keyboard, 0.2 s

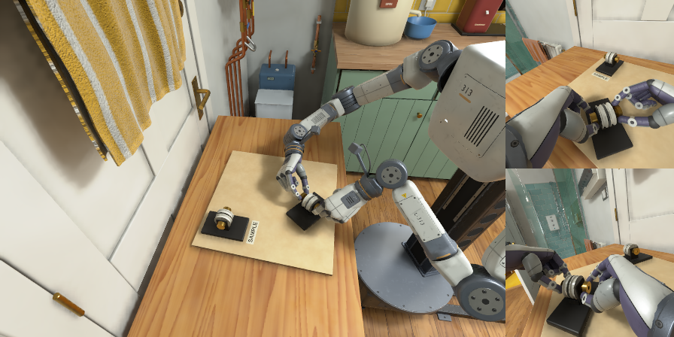R 128 669 540, 36 52 -77, -74 -34 -58, 10, tips 15 30 124, 15 65 125, 7 45 62, -10 43 56, -22 42 51. L 172 666 487, -34 85 40, 75 -1 66, 8, tips 16 -31 124, 15 -64 125, 6 -45 63, -10 -43 56, -22 -42 51. Camera 730, -3 71 70, 100 4 0

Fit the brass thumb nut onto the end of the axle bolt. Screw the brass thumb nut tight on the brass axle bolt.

R> i1 l1 x10 L> k1 j1 x8 thumb -1 1 1 index 0 -1 1
